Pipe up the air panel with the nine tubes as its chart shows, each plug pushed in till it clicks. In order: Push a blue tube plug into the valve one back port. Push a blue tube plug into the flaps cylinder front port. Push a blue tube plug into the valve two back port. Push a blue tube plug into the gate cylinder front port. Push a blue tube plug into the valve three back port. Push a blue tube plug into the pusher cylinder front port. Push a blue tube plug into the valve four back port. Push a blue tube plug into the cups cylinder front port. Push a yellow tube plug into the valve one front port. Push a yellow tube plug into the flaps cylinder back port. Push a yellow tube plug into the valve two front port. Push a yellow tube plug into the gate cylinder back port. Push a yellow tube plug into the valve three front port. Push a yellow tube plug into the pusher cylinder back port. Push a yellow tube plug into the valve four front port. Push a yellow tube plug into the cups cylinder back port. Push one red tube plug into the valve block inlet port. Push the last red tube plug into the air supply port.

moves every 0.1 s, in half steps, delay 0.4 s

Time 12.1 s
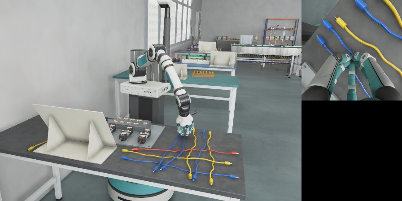C517 R556664618513594530462533414010t500487647i511496647m507511647r492511647l488496647e511543673

hold
Rm502503502r501500500
R499502506
R499500509m502504503
R506500529500496500500r502500500
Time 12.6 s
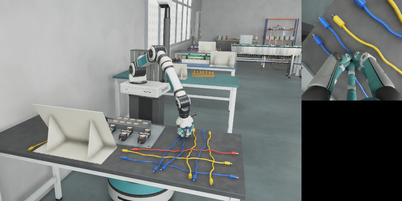C517 R556665617514595530462533413008t500487647i512496647m506508645r492510647l488496647e511544672

R515500550500494500500m502504502r502499499
R522502566502494501500
R525502572502492501500
R527502573500492500500
R525502572500492500500m502504503
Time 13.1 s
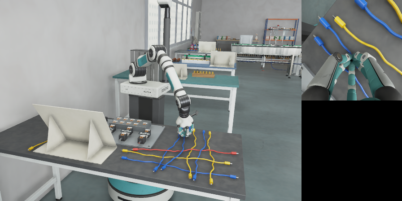C517 R557665620513595530463532413009t500487647i512496647m506509646r492511647l488496647e512541674

R522502566503494499500r502498499
R517502554503494499500m503504503r502498498
R509502533
R503502515r502498498
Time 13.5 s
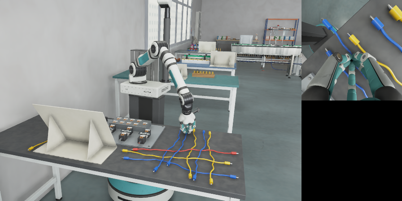C517 R563665635511595530468532411009t500487647i512496647m507509646r493511647l488496647e516535680

hold
R499502506r500499500
hold
Rt500499500i501500500m505505503r499501500l498499500
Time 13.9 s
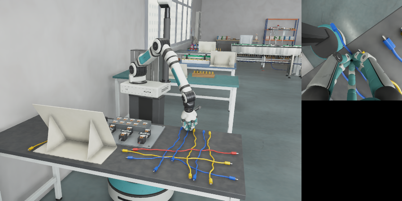C517 R566665643510595531471532410009t500487647i512496647m506510646r493510646l488496647e518533683

R500498504t500495500i504498500m508509503r497504500l495498500
R500492504t500492500i508497500m510512502r495507500l492497500
R498486503t500490500i510497500m511515500r494509500l490497500
R498480503t500489500i511497500m510513499r493510500l489497500
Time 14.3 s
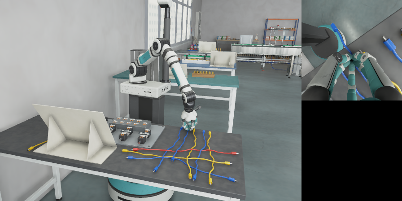C517 R566665643510595531471533410009t500487647i512496647m507510646r492510647l488496647e518533683

R503470511497498501500i509497500m503505499
R506464525495496501500m499499499
R515476550490492501500i503499500l497499500
R522492573486488504500
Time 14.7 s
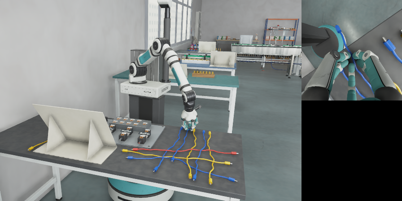C517 R566663643510594531471533410028t500479647i518494647m515520648r488516646l481494646e517532684

R526500582485486505500
R526506578486486504500
R519518562490490501500
R512528544495494501500
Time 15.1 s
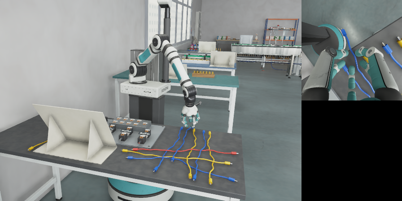C517 R568658651508596526475527407042t500472647i527491647m518524647r483523646l473492646e518524693

R504520521
hold
hold
hold
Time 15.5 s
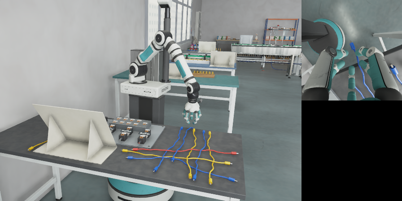C517 R573661666504598518483518403041t500472647i527491647m517524647r483523646l473491646e523522700

hold
hold
hold
R500500500
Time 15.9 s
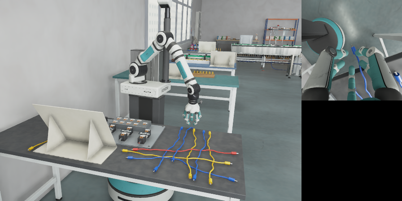C517 R574663667503598518483518403041t500472647i527491647m517524647r483523646l473491646e523522700

hold
hold
R497498501
hold
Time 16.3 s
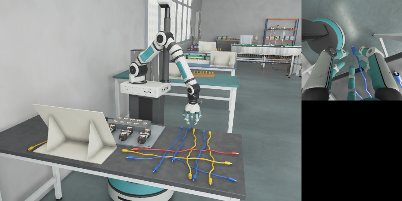C517 R574663667503598518483518403041t500472647i527491647m517524647r483523646l473491646e524522700

hold
hold
hold
R506514501503514499500
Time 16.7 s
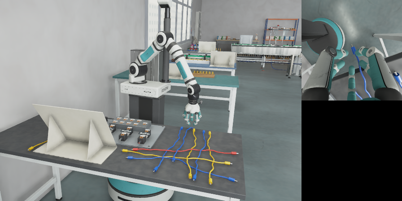C517 R574663667503598518483518403041t500472647i527491647m517524647r483523646l473491646e524522700

R513530501504524498500
R512536503503520499500
R506536506503510499500
R502534508
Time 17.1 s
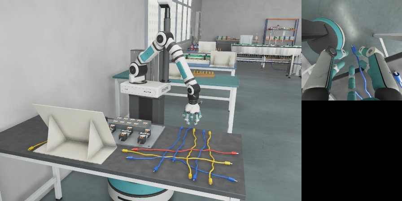C517 R574663667503598518482518403041t500472647i527491647m517524647r483523646l473491646e524523699

R499532509
R500518507
hold
hold
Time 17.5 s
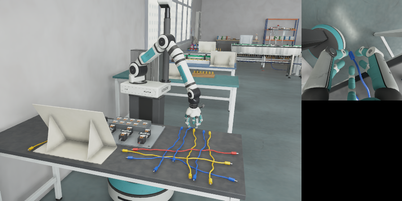C517 R577672667506598520470521407041t500472647i527491647m517524647r483523646l473491646e528529696

R497498501
hold
R497502501
R496502500
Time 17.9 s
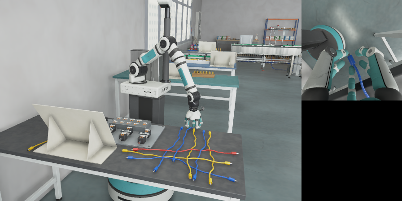C517 R577675668506598520470521407041t500472647i527491647m517524647r483523646l473491646e529530696

hold
R497500501
R499500502
hold
Rt500503500i499500500m499498500r501499500l501500500
